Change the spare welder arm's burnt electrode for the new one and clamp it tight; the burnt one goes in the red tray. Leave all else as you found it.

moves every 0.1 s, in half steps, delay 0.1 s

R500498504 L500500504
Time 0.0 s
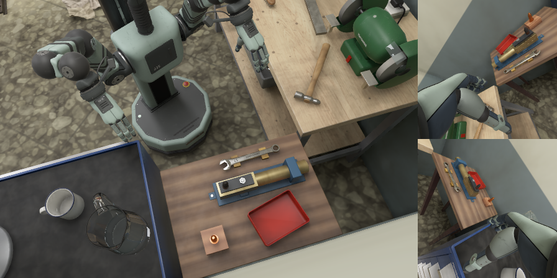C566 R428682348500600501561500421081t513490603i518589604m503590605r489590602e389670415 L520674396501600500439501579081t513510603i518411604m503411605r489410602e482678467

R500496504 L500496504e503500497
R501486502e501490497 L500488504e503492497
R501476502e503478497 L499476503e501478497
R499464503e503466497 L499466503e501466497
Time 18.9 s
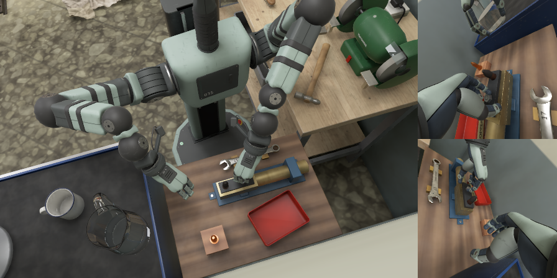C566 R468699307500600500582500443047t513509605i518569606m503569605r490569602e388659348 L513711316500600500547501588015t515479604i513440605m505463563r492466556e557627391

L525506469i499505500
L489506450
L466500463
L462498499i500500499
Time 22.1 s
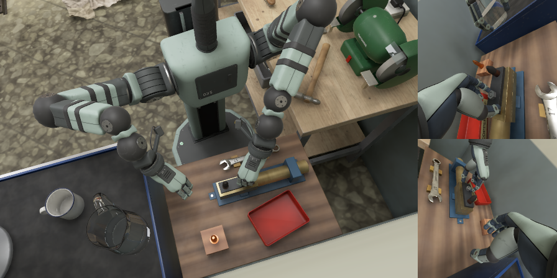C566 R467699306500600500582500443047t513509605i518569606m503569605r490569602e389659348 L517711313500600500547500589017t513479605i513437606m505463563r492466556e559628390

L463498473i500502500
L458498510
L462496524i500499500
L466496526
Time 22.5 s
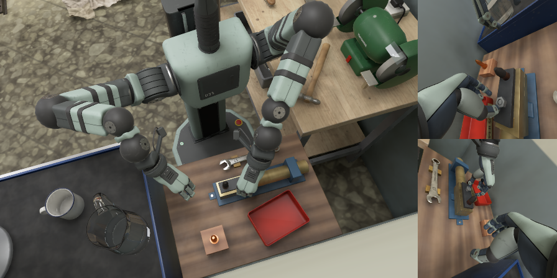C566 R468700306500600500582500443047t513509605i518569606m503569605r490569602e389660348 L513711307501600500546500589014t508480604i513443605m505463563r492466556e554630385

L488496543t511497500
L517498556t511493500
L535498533t504497500
L539498498t499499500
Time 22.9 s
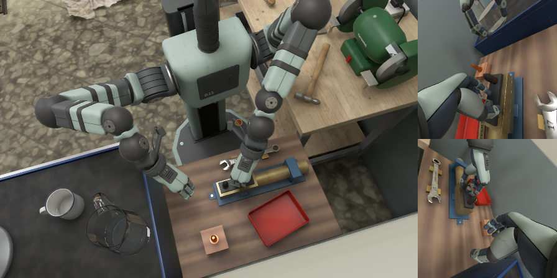C566 R468699306500600500582500443047t513509605i518569606m503569605r490569602e388660348 L511711315500600500546500589015t514480604i513442605m505463563r492466556e554627390

L541500484
L545502478i499504499
L518502463i499509499
L480498452
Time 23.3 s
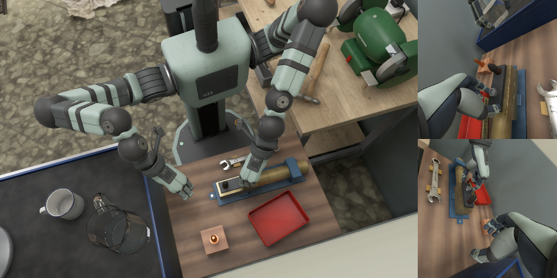C566 R468699306500600500582500443047t513509605i518569606m503569605r490569602e389659348 L518711313500600500546500589016t513479605i513438606m505463563r492466556e559628390

L462498473i500501500
L461498507
L465498520i500499500e489498500
L466498526
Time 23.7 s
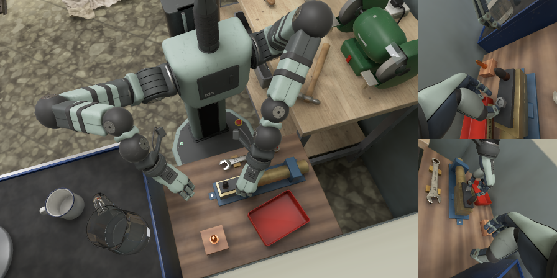C566 R468700306500600500582500443047t513509605i518569606m503569605r490569602e388660348 L512711307501600500545500589016t506481604i513442605m505463563r492466556e554630386

L487496545t511496500
L515498557t512492500
L535498533t504496500
L539498498t499499500
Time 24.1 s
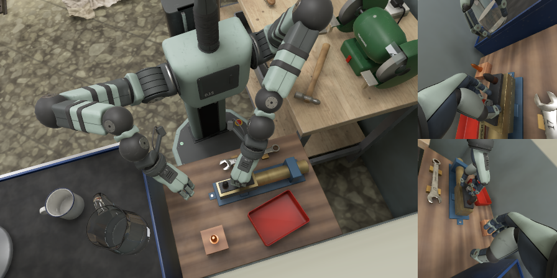C566 R468699306500600500582500443047t513509605i518569606m503569605r490569602e388660348 L511711315500600500546500589015t514480604i513442605m505463563r492466556e555627390

L541500484
L545502478t498501500
L518502463i499508499
L480498452i499505499
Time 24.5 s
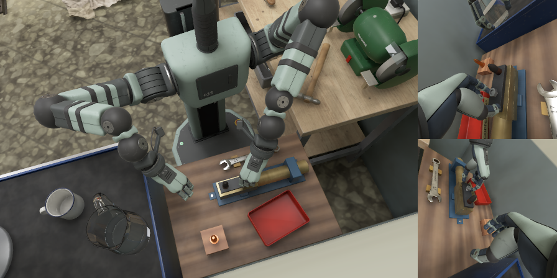C566 R468699306500600500582500443047t513509605i518569606m503569605r490569602e389659348 L518711313500600500546500589016t513479604i513438606m505463563r492466556e560628390

L462498473i500501500
L461498507
L466498522
L467498528
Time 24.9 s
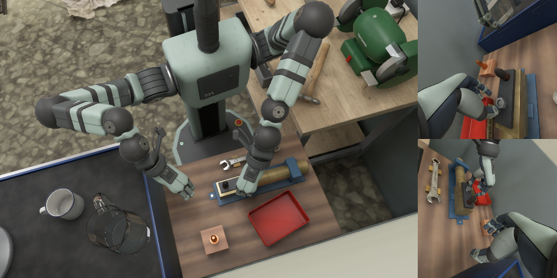C566 R468700306500600500582500443047t513509605i518569606m503569605r490569602e388660348 L513711307501600500546500589015t508480604i513442605m505463563r492466556e555630385

L487496545t511497501
L515498557t511493500
L535498533t504496500
L539498498t499499500
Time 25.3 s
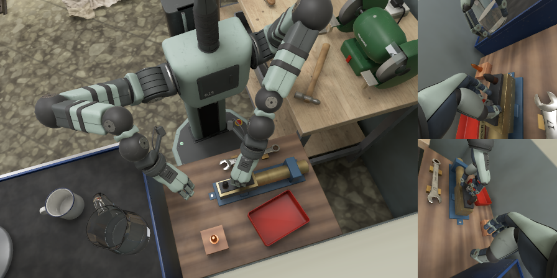C566 R468699306500600500582500443047t513509605i518569606m503569605r490569602e388660348 L511711315500600500546500589015t514480605i513442605m505463563r492466556e555627390

L541500484
L546502481
L524500480i499509499
L496496476
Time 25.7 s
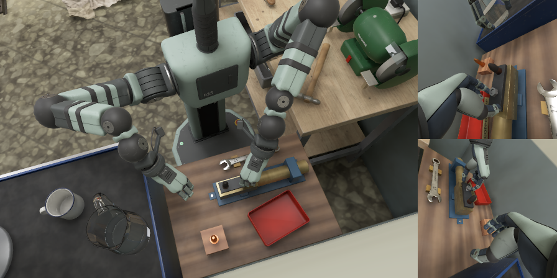C566 R468699306500600500582500443047t513509605i518569606m503569605r490569602e389659348 L519711313500600500546500589015t513479605i513440606m505463563r492466556e560629390

L485496482i500501500
hold
Li500499500
hold
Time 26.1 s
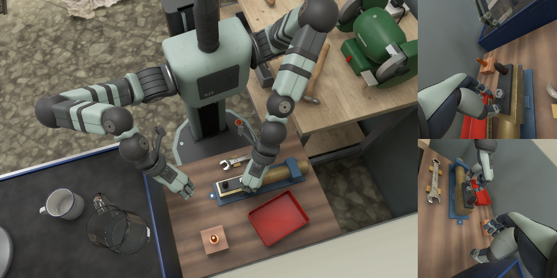C566 R468699306500600500582500443047t513509605i518569606m503569605r490569602e388660348 L517710309500600500546500589014t513479605i513443605m505463563r492466556e558629388

hold
hold
L485502511
L474504516500506500500
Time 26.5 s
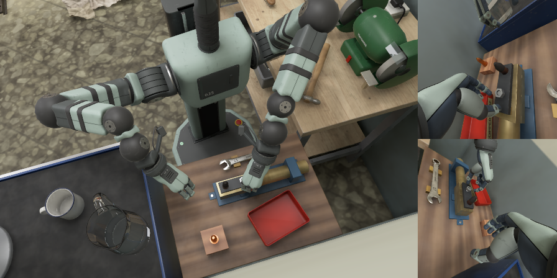C566 R468699306500600500582500443047t513509605i518569606m503569605r490569602e389659348 L517711309500600500546500589014t513479605i513442605m505463563r492466556e558629388

L482502513500532500500
L494500507500562500500
L503500503501576502500
L503500501501578502500
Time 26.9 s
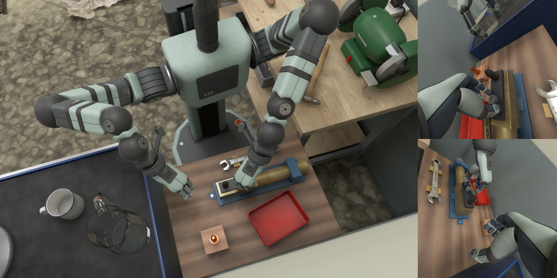C566 R468699306500600500582500443047t513509605i518569606m503569605r490569602e388659348 L513711312501600500565500576014t513479605i513442605m505463563r492466556e560631386

L501498502500578500500
L499498503498572501500
L502498504498546501500
L502498504500516500500
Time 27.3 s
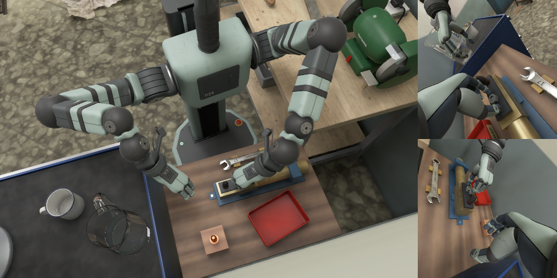C566 R468699306500600500582500443047t513509605i518569606m503569605r490569602e388660348 L513711311500600500596500528014t513479605i513442605m505463563r492466556e564638378

hold
L502498504
hold
L501500502
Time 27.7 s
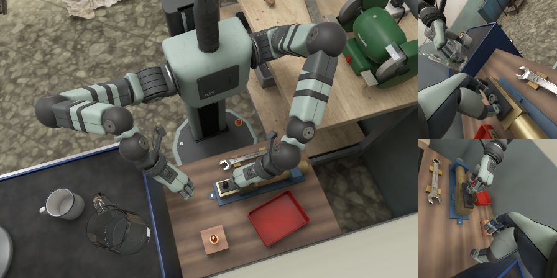C566 R468699306500600500582500443047t513509605i518569606m503569605r490569602e388660348 L514711311500600500598500520014t513479605i513442605m505463563r492466556e564639377

L498502501t500497500i500502500
Lt500494500i500505500
L499498503
Lt500494500i500505500
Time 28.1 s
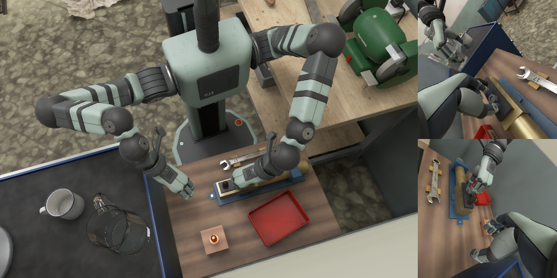C566 R468699306500600500582500443047t513509605i518569606m503569605r490569602e388660348 L513712311500600500598500521009t513476605i513445605m505463563r492466556e564639377

Lt499494500i500505500
Lt500498499i500501499
Lt501494498i501505498m500500499r500500499
Lt501490496i501510497m500500497r500500498
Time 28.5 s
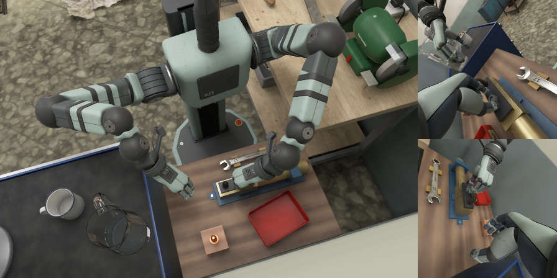C566 R468699306500600500582500443047t513509605i518569606m503569605r490569602e388659348 L513711311500600500598500521006t513474605i513447605m505463562r492466555e563639377

Lt501487496i502512497r500500497
Lt501488496m500500497
Lm500500497r500500498
Lr500500498
